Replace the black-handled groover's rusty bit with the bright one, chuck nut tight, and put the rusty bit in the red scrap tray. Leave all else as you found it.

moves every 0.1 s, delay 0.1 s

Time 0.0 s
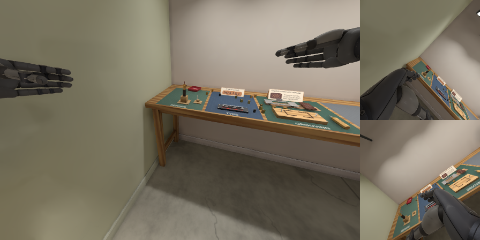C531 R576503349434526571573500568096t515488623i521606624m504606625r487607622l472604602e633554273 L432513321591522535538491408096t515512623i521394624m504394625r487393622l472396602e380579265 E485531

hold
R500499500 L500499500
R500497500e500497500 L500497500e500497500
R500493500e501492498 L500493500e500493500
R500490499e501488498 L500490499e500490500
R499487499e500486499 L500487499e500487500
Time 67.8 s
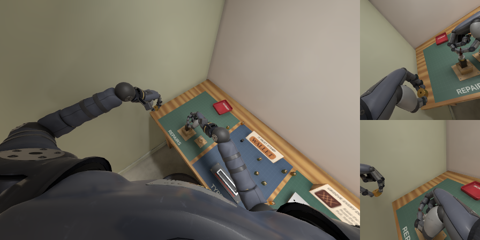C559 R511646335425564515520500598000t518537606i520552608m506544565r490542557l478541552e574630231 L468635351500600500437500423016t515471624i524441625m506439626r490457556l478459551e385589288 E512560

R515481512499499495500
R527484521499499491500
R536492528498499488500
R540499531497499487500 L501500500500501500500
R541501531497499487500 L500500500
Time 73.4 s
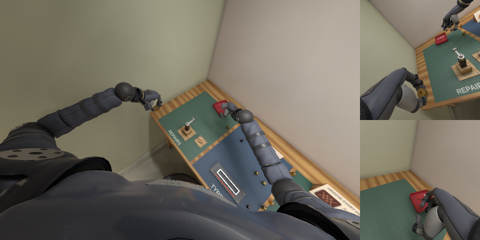C559 R565659356466591523541493591011t518528606i517566608m506543574r490541565l478539559e594620248 L468635351500600500436500423016t515471624i524441625m506439626r490457556l478459551e385589288 E512560

R474502455506509516500
R472503456507509515500
R471504457507508514500e471507446
R472506458506508514500 Lt502484495
R473510460505507513500
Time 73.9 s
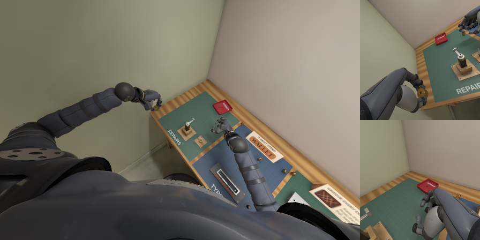C559 R550660333448575540557496582011t518528606i517566608m506543574r490540566l479539560e582627217 L468635351500600500436500423016t515471624i524441625m506439626r490457556l478459551e385589288 E512560

R478517467504505510500
R484521475503504506500
R490519484502502504500
R494514490501501502500
R498508495
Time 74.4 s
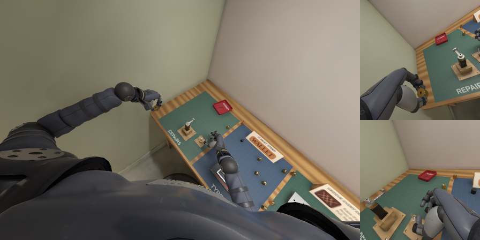C559 R541668319441564549564499577011t518528606i517566608m506543574r490540566l479539560e566625198 L468635351500600500436500423016t516471624i524441626m506439626r490457556l478459551e385589288 E512560

hold
R500500500
hold
hold
R496504504
R492508507
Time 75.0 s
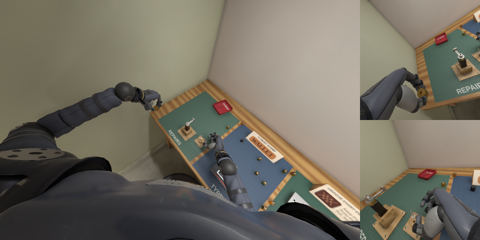C559 R540670318442564549564500577011t518528606i517566608m506543574r490540566l479539560e565625197 L468635351500600500436500423016t516471624i524441626m506439626r490457556l478459551e385589288 E512560

R489510509
R489510509
R490510508
R492509507
R495505504
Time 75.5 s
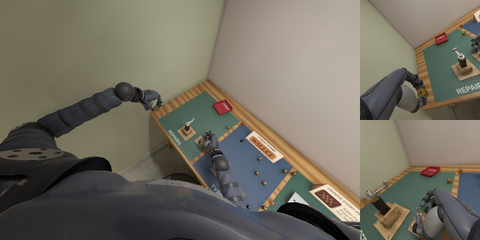C559 R535675323442565549564500577011t518528606i517566608m506543574r490540566l479539560e559627202 L468635351500600500436500423016t516471624i524441626m506439626r490457556l478459551e385589288 E512560

hold
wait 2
Lt500484495
hold
hold
Rt500505500i501495500
